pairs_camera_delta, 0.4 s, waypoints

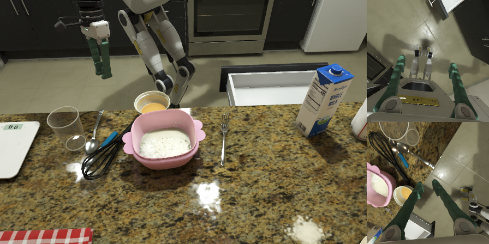R -257 -161 854, 2 83 56, -66 -41 63, 26. L 97 -706 1036, 2 69 73, -69 54 -49, 124. Camera 1564, -2 -69 -73

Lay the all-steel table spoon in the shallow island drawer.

R: position x=-12 y=+49 z=-4 rotation rx=-4.5 ry=-21.5 rz=-13.7 | L: position x=+0 y=+0 z=+0
